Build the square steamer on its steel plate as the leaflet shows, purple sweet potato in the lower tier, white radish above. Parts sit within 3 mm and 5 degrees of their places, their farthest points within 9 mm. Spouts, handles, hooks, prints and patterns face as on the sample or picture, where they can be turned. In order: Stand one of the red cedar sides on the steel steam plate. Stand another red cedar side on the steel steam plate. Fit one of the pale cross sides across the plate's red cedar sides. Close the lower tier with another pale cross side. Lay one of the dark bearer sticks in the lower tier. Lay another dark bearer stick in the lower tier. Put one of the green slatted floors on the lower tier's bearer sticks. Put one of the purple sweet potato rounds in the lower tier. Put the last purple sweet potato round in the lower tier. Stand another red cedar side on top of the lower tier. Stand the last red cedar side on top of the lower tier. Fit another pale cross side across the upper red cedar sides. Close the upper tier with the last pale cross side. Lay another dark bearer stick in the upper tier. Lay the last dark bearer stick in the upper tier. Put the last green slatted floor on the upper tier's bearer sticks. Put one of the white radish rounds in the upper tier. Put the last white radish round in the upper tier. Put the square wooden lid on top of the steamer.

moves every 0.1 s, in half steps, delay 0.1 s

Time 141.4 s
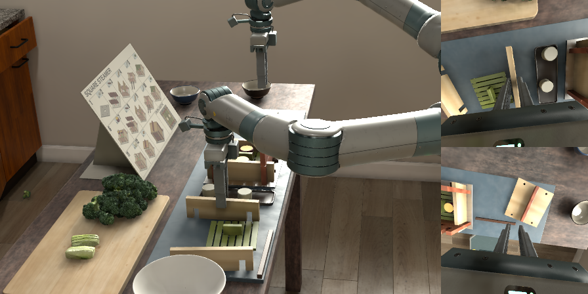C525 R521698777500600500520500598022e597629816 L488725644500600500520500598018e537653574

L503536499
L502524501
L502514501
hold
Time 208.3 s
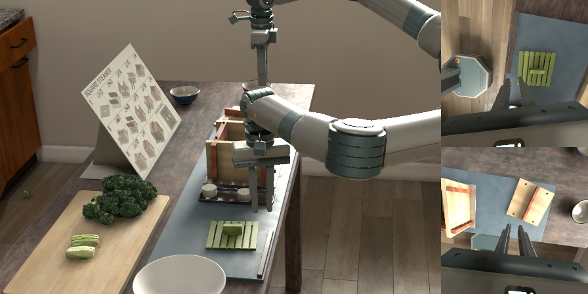C525 R522697777500600500521500598020e597631817 L513719626500600500400500499023e554643551

L522536488500536500500
L518536491500526500500
R503498499 L511526495500516500500
hold
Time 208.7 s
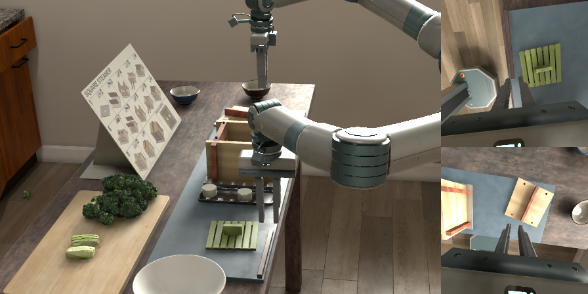C525 R522698777500600500521500598020e597631817 L517725624500600500402500519023e555646548

hold
L503498499
hold
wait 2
L501508498497498501500
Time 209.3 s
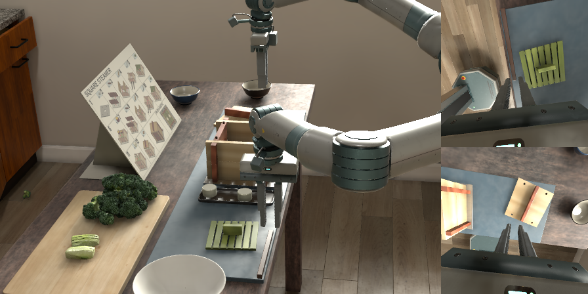C525 R522698777500600500521500598020e597631817 L517726624500600500402500521023e555647548

L502516497
L502524497
L503524499
L503522499
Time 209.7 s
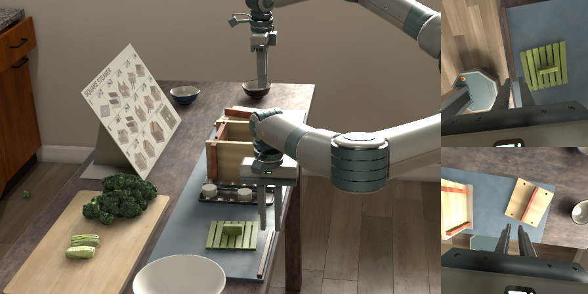C525 R522698777500600500521500598020e597631817 L517730623500600499402500521023e555648549

L503516499
L503508499
hold
hold
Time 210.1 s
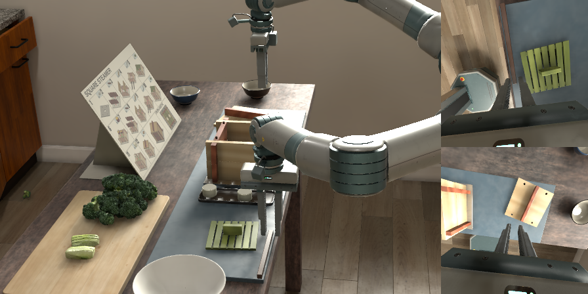C525 R522698777500600500521500598020e597631817 L517732623500600499402500521023e554649549

L502498501500500500477
hold
hold
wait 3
L505482503500502500500
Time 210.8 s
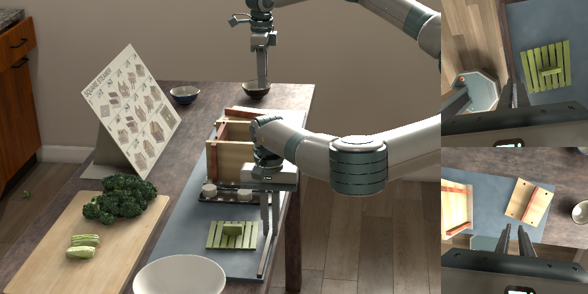C525 R522698777500600500521500598020e597631817 L517732623500600499402500521010e554649549

L512464511500506500500
L525446527500516500500e494472513
L539442546500526500500e487466523
L551444564500536500500e478464536
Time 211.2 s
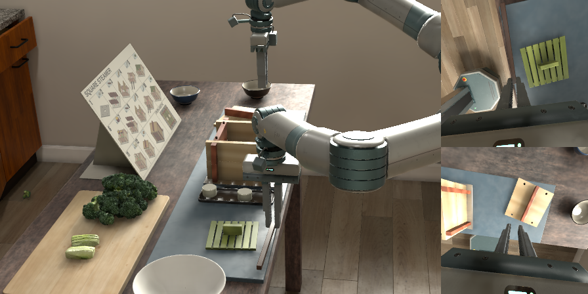C525 R522697777500600500521500598020e597631817 L520725627500600499404500528010e554645550

L561452575500542500500e471468546
L566460578500546500500e469468554
L567464579500546500500
L567464579501546498500
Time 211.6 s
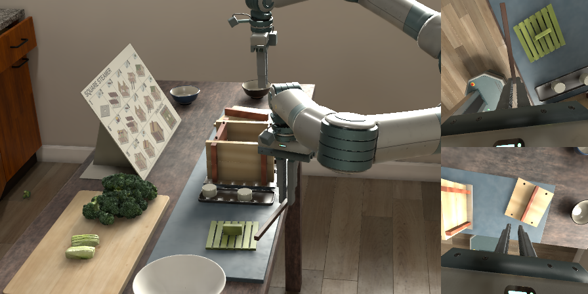C525 R522698777500600500521500598020e597631817 L530717640499600499415500552010e549639558

L567464579501546498500
L567464579501546498500
L568464578500548500500
L566464578500546500500e471466579
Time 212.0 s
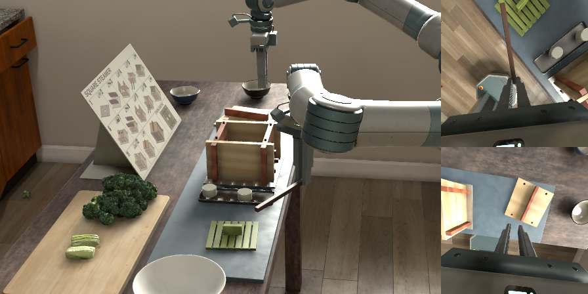C525 R522698777500600500521500598020e597631817 L542711654499600499433500574010e543634570

L567464579501546498500e473464586
L566464578501546498500e475468587
L568464578501546498500e478468589
L567466576500546500500
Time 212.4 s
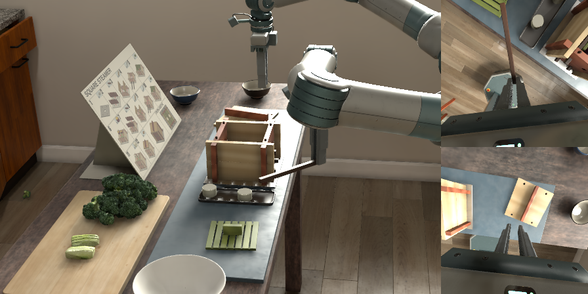C525 R522698777500600500521500598020e597631817 L553705668499600499456500590010e539628586

L566466578500546500500
L566468578501546498500
L566470578501546498500
L568474578501546498500e495480600
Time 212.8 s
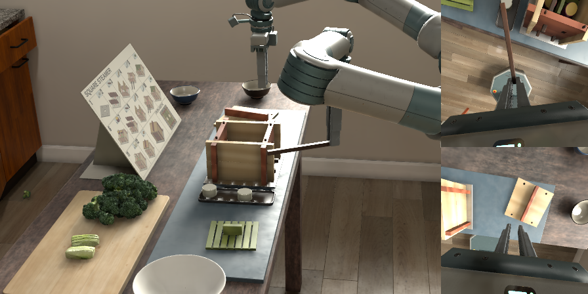C525 R522698777500600500521500598020e597631817 L564700682499600499482501598010e537623603

L567480576500546500500e497482601
L567494576500546500500e497492604
L563512574503544499500e497510604
L547550556503534499500e489534584
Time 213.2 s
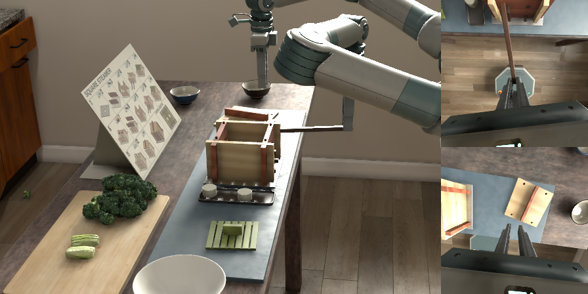C525 R522698777500600500521500598020e597631817 L575698696499600499510501599010e536620622

L524582533503522499500e482556558
L493588514
L471570507
L461540508500502500500
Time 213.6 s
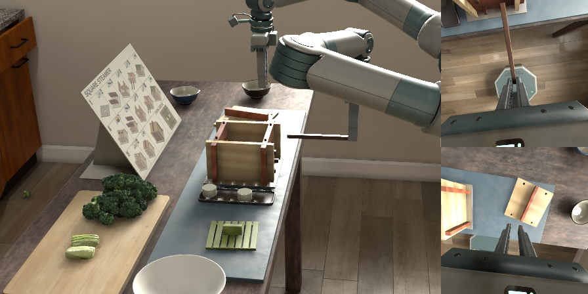C525 R522698777500600500521500598020e597631817 L576712701500600500520500598010e533629630

L462516506
L475502505
hold
L498498499502500501500
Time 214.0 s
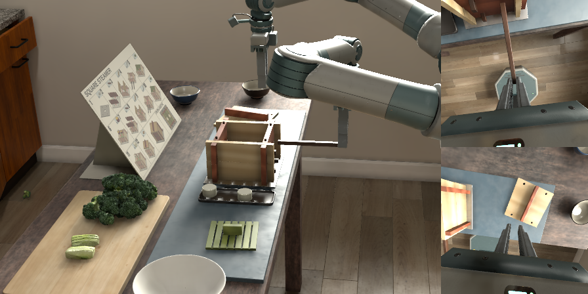C525 R522698777500600500521500598020e597631817 L571714702500600500521501598010e532632629

hold
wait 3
L502498497
L502498494
hold
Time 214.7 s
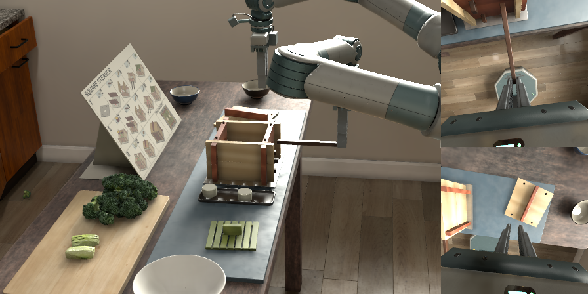C525 R522698777500600500521500598020e597631817 L571714702499600500521500598010e532632628

hold
hold
hold
L498498499
L494500498
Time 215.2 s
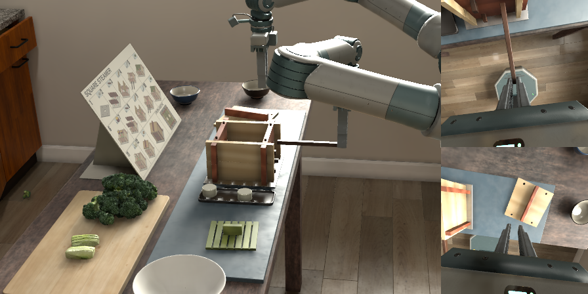C525 R522698777500600500521500598020e597631817 L571714701499600500521500598010e532632628

L491500499
L488500499
L488500499
L488500499
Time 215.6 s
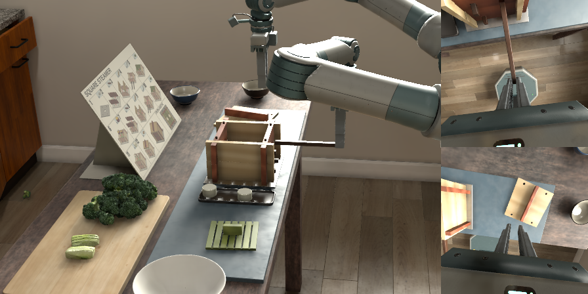C525 R522698777500600500521500598020e597631817 L569714702499600500521500598010e532633627

L488498499
L488498499
hold
hold
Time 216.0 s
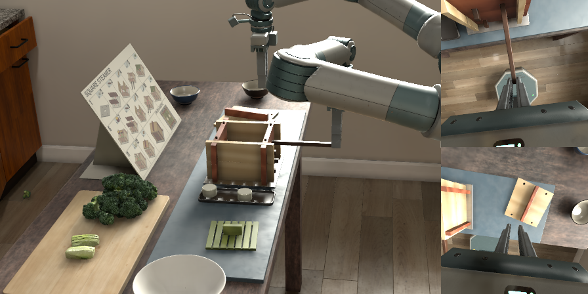C525 R522698777500600500521500598020e597631817 L567714702500600500521500598010e532633626

hold
hold
L482498502
L461498508
L436498512e496512488
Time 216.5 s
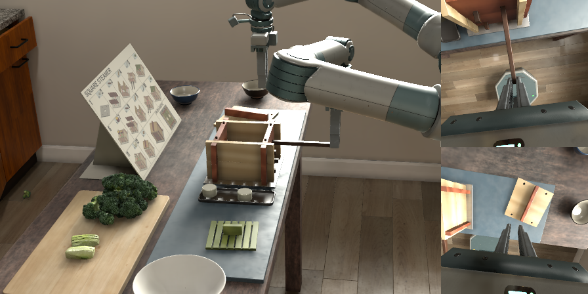C525 R522698777500600500521500598020e597631817 L564714703500600500521500598010e532634625

L421498514e496514488
L411498517e497514491
L408498518e496516495
L414498517
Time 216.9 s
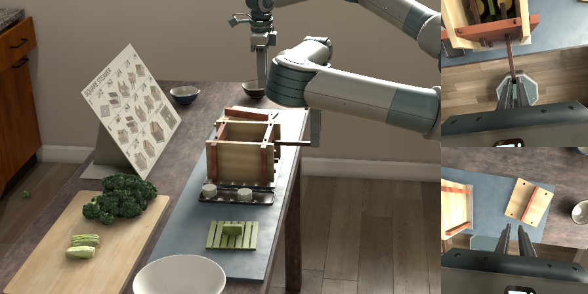C525 R522698777500600500521500598020e597631817 L549714706500600500521500598010e531636624

L423498513
L440498510
L457498507
hold
